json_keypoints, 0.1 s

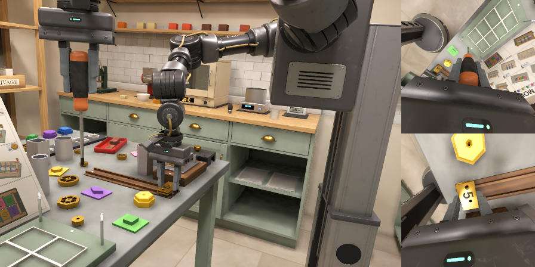R 388 92 30, 0 0 -100, 98 -20 0, 38. L 460 400 328, 0 0 -100, 93 37 0, 29. Base. Camera 149 869 388, 19 -95 -24, -97 -21 7
{"right": {"points": [388.6, 91.8, 149.6, 359.9, 97.4, 29.6, 417.0, 85.7, 29.6]}, "left": {"points": [460.5, 399.8, 448.3, 483.0, 409.1, 328.3, 437.5, 391.2, 328.4]}, "base": [0.0, 0.0, 0.000]}

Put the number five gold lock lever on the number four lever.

{"right": {"points": [391.9, 78.6, 170.1, 382.1, 80.5, 50.1, 401.7, 76.5, 50.1]}, "left": {"points": [460.3, 399.5, 448.8, 469.5, 403.6, 328.8, 450.7, 396.2, 328.8]}}
